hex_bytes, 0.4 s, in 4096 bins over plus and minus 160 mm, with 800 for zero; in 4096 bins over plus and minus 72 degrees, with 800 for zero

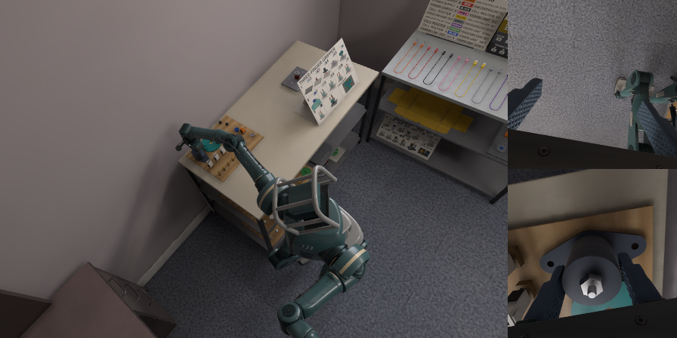R -556 1490 1023, -1 100 1, -81 -1 59, 58. L 140 1309 -66, 0 100 0, -65 0 76, 110. Base. Camera 1548, -13 85 50, 99 15 0

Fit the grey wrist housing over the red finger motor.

801800775800800800956800800800800800800000800800800
